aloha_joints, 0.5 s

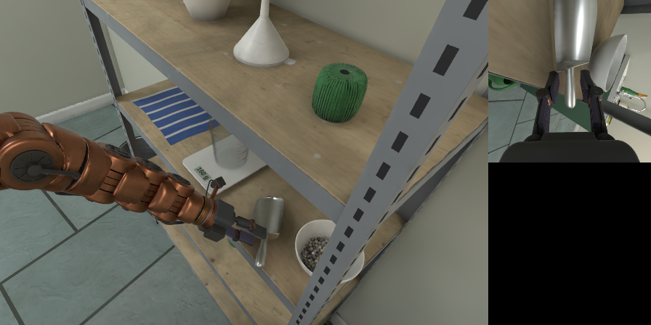R joints 43 11 -3 27 87 -11 40, 414 -544 39, 4 -80 -60, 3 -60 80, 33. Torso joints 478. Camera 56 -535 665, 69 5 -73, 10 -99 4
[0.753, 0.183, -0.053, 0.479, 1.524, -0.187, 0.702, 0.34, 0.478]

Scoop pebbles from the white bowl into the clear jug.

[0.883, 0.144, -0.008, 0.507, 1.023, -0.091, 1.116, 0.34, 0.479]
